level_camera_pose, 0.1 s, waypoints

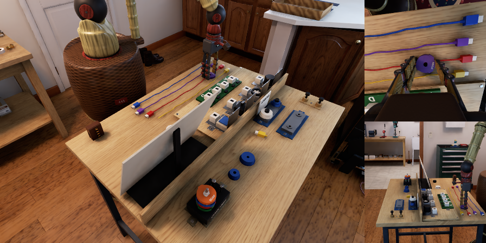R 135 590 993, -1 100 0, 71 1 70, 52. Base. Camera 612, -1 68 73, 100 1 0
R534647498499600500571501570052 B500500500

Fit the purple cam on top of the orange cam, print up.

R535642497499600500572501569040
